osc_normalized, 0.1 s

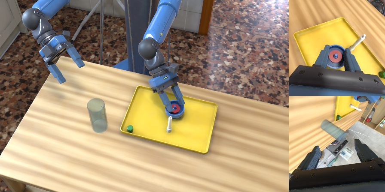R 547 -7 173, 41 76 -50, -36 64 68, 94. L 480 360 66, 44 62 -64, 82 -58 0, 42. Camera 1197 513 1097, -56 -21 -80, -35 94 0

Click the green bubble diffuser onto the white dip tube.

[0.000, 0.000, 0.000, 0.000, 0.000, 0.000, -1.00, 0.000, 0.000, 0.000, 0.000, 0.000, 0.000, -0.10]
